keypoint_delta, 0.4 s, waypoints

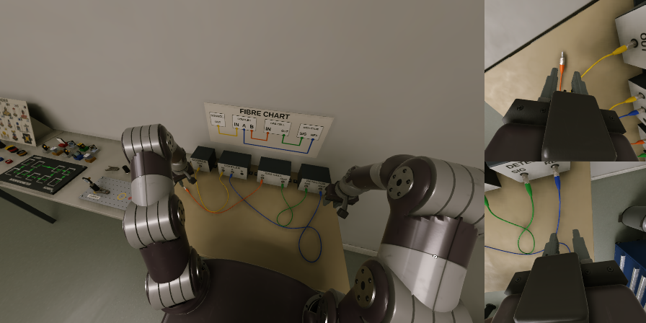R 368 600 354, 5 98 20, 97 0 -25, 30. L -290 654 507, -13 98 17, 79 -1 61, 30. Base. Camera 1611, 0 71 71, 100 0 0

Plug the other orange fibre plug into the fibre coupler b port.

R500500500 L488507500497500500499500498 B500500500
